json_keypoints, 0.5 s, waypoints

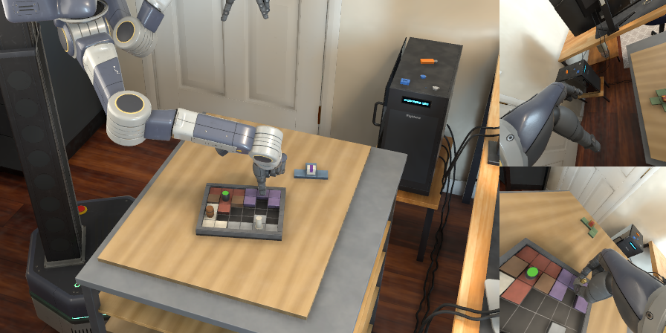R 475 -444 52, 0 -2 -100, 27 96 -2, 5, tips 15 31 125, 16 57 126, 7 45 63, -10 43 56, -22 42 51. L 506 14 294, 0 0 -100, -100 0 0, 96, tips 15 12 123, 21 -106 124, 4 -106 125, -13 -107 122, -28 -104 102. Base. Camera 231 -1713 1130, 13 78 -62, 99 -17 0
{"right": {"points": [475.4, -441.4, 172.1, 472.0, -456.3, 52.4, 478.6, -432.0, 51.9], "thumb": [15.3, 30.7, 124.6], "index": [15.8, 57.1, 126.0], "middle": [6.5, 44.7, 63.0], "ring": [-10.5, 43.0, 56.1], "little": [-21.8, 41.7, 51.4]}, "left": {"points": [506.1, 13.8, 414.3, 447.8, 14.0, 294.4, 563.8, 14.0, 294.1], "thumb": [15.1, 12.0, 123.1], "index": [21.1, -105.7, 124.2], "middle": [4.0, -106.2, 125.3], "ring": [-12.5, -106.9, 121.5], "little": [-28.1, -104.4, 102.2]}, "base": [0.0, 0.0, 0.000]}

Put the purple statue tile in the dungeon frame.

{"right": {"points": [476.3, -439.3, 166.2, 473.2, -452.6, 46.5, 478.5, -433.3, 45.9], "thumb": [16.3, 40.7, 122.3], "index": [17.9, 47.1, 123.0], "middle": [6.5, 44.7, 62.8], "ring": [-10.7, 43.4, 55.8], "little": [-21.4, 41.7, 51.6]}, "left": {"points": [505.8, 14.0, 414.3, 447.7, 14.1, 294.4, 563.7, 14.1, 294.3]}, "base": [0.1, 0.2, 0.000]}
